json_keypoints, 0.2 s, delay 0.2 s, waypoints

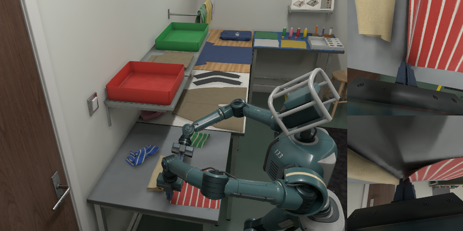R 572 -103 34, 9 79 -60, -99 0 -15, 2. L 561 105 36, 6 -5 -100, -100 3 -6, 2. Base. Camera 261 1128 1095, 22 -83 -51, -97 -24 -3
{"right": {"points": [561.2, -197.7, 106.8, 583.1, -102.7, 36.0, 561.5, -102.7, 32.7]}, "left": {"points": [553.9, 110.8, 155.3, 550.3, 105.7, 35.0, 572.1, 105.0, 36.4]}, "base": [0.0, 0.0, 0.000]}

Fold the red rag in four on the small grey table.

{"right": {"points": [571.3, -199.0, 107.0, 592.9, -104.2, 36.0, 573.0, -104.2, 32.8]}, "left": {"points": [563.9, 111.5, 155.4, 561.7, 106.5, 35.1, 581.7, 105.9, 36.4]}, "base": [0.1, -0.2, 0.000]}
